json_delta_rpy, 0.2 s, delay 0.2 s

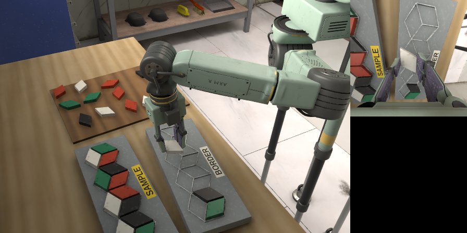R 651 202 101, -10 -3 -99, -97 -23 10, 37. Camera 785 835 712, -17 -76 -63, -97 23 0

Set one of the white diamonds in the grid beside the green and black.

{"arm": {"position": {"x": -6.0, "y": 39.8, "z": -1.4}, "rotation": {"roll": -0.1, "pitch": 0.4, "yaw": -8.1}, "grip": 0.00}}
